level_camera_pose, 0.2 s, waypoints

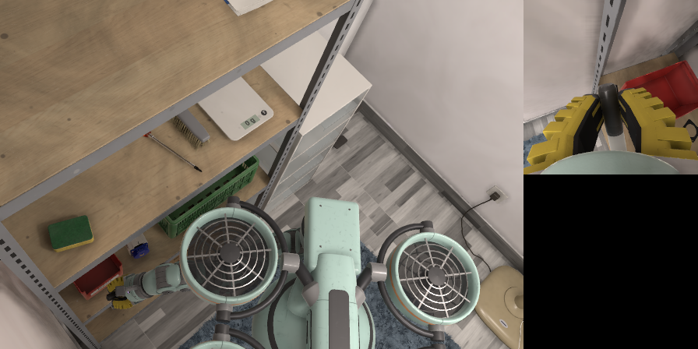R -139 1413 301, -71 70 -10, -40 -29 87, 17. Camera 1739, 17 88 44, 98 -19 0
R465853325429570490460471587017

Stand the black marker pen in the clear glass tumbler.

R465850325429570490460471587013
